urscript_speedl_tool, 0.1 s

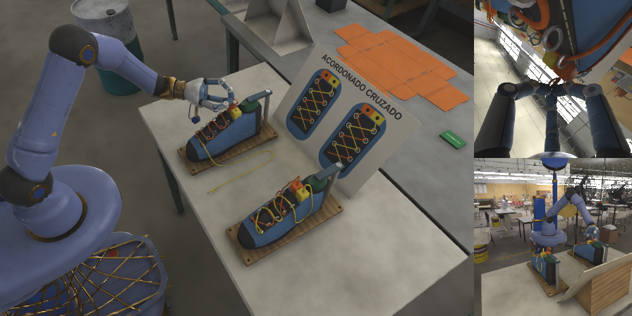R -12 660 739, 97 0 -23, 23 -5 97, 0, tips 0 -12 134, 6 3 134, -5 0 135. Base. Camera 856, 0 79 61, 100 0 0

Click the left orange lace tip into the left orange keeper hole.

speedl(in_tool([0.000, 0.004, -0.006, 0.00, 0.00, 0.00]), a=5)
rq_move(255)
set_thumb([0.000, 0.000, 0.000])
set_index([0.000, 0.000, 0.000])
set_middle([0.000, 0.000, 0.000])
set_base([0.000, 0.000, 0.00])
